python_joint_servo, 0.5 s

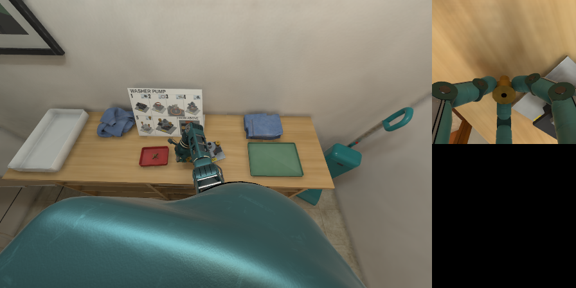R joints -40 29 53 38 -93 74, 371 328 59, 0 -1 -100, 81 -59 0, 22, tips 0 -19 151, 17 10 151, -17 10 151. Torso joints 826. Base. Camera 91 28 885, 46 21 -87, 41 -91 0
arm.servo_j([-0.690, 0.509, 0.927, 0.670, -1.628, 1.295])
arm.gripper.move(0.022)
arm.move_thumb(0.000, -0.019, 0.151)
arm.move_index(0.017, 0.010, 0.151)
arm.move_middle(-0.017, 0.010, 0.151)
torso.move(0.826)
base.move(0.000, 0.000, 0.000)

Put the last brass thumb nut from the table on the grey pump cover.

arm.servo_j([-0.633, 0.531, 1.039, 0.661, -1.806, 1.286])
arm.gripper.move(0.007)
arm.move_thumb(0.000, -0.007, 0.146)
arm.move_index(0.001, 0.001, 0.143)
arm.move_middle(-0.002, 0.001, 0.143)
